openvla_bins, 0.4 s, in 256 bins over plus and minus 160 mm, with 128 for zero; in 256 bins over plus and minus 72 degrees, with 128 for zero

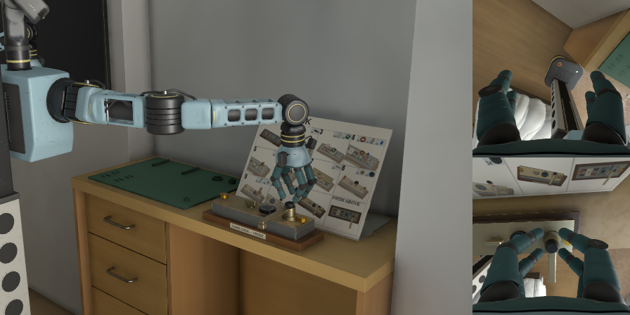R 147 91 1495, 5 94 34, 73 19 -65, 21, tips 19 -18 131, 19 19 131, -19 19 131, -19 -21 131. L -702 -205 2019, 0 96 28, 98 6 -20, 112, tips 19 66 131, 19 -66 131, -19 -66 131, -19 66 131. Base. Camera 613, 0 -96 -27

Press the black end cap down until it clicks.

128 128 128 128 128 128 14 128 133 128 128 124 128 128 124 128 128 131 128 128 128 128 128 128 128 255 128 128 128 128 128 128 128 128 128 128 128 128 128 128 128
